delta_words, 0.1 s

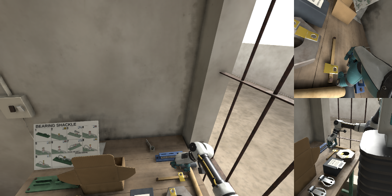R 202 741 443, 1 100 0, -96 1 28, 27, tips 17 18 107, 16 76 107, 6 43 74, -9 40 66, -21 39 60. Base. Camera 789, 0 47 88, 100 0 0

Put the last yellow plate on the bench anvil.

R right 6 down 18 near 17 tipaway 0 open 1t500500500i500500500m500500500r500500500l500500500 B500500500
